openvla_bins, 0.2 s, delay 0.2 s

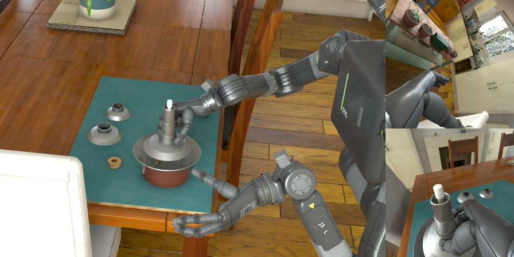R -69 20 1837, -46 89 -3, -78 -39 49, 29, tips 15 16 124, 15 76 125, 7 45 62, -10 43 56, -22 42 51. L -10 137 1285, -95 -22 23, 31 -81 51, 96, tips 15 12 123, 21 -106 124, 4 -106 125, -13 -107 122, -28 -104 102. Base. Camera 1958, 6 -83 -55

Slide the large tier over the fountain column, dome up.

128 128 128 128 128 128 40 127 115 131 126 139 131 128 128 128 128 128 128 128 128 128 128 128 128 128 128 128 255 128 128 128 128 128 128 128 128 128 128 128 128 128 128 128 128 128 128
